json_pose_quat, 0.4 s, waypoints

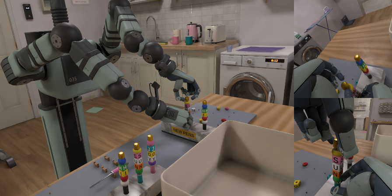R 605 106 66, -6 74 -66, 100 8 1, 2, tips 13 27 105, 14 48 106, 6 37 57, -8 35 50. L 606 109 141, 21 -14 -97, -53 -85 0, 12, tips 14 -22 91, 15 -57 92, 5 -37 63, -8 -34 56. Base. Camera 1003 -509 410, -65 69 -32, 74 67 -8
{"right": {"position": [0.605, 0.106, 0.066], "rotation": [0.299, -0.618, -0.671, -0.280], "gripper": 0.002, "thumb": [0.013, 0.027, 0.105], "index": [0.014, 0.048, 0.106], "middle": [0.006, 0.037, 0.057], "ring": [-0.008, 0.035, 0.050]}, "left": {"position": [0.606, 0.109, 0.141], "rotation": [0.036, 0.953, -0.274, 0.122], "gripper": 0.012, "thumb": [0.014, -0.022, 0.091], "index": [0.015, -0.057, 0.092], "middle": [0.005, -0.037, 0.063], "ring": [-0.008, -0.034, 0.056]}, "base": [0.000, 0.000, 0.000]}

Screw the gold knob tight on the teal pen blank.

{"right": {"gripper": 0.000, "thumb": [0.013, 0.032, 0.103], "index": [0.014, 0.043, 0.104], "middle": [0.006, 0.037, 0.056]}, "left": {"position": [0.605, 0.108, 0.141], "gripper": 0.005, "thumb": [0.014, -0.026, 0.091], "index": [0.015, -0.051, 0.092], "middle": [0.005, -0.037, 0.062], "ring": [-0.008, -0.034, 0.055]}}
